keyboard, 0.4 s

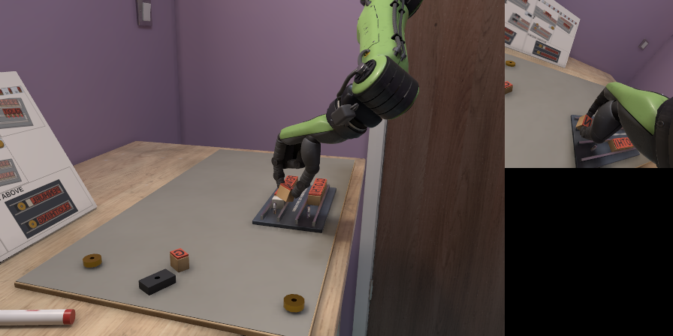R 61 229 658, -19 98 8, -68 -19 71, 9, tips 15 30 124, 15 63 125, 6 45 62, -10 43 56. Base. Camera 320, 0 29 96, 100 0 0

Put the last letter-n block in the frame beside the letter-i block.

> d30 r3 w40 i3 q14 l6 x9
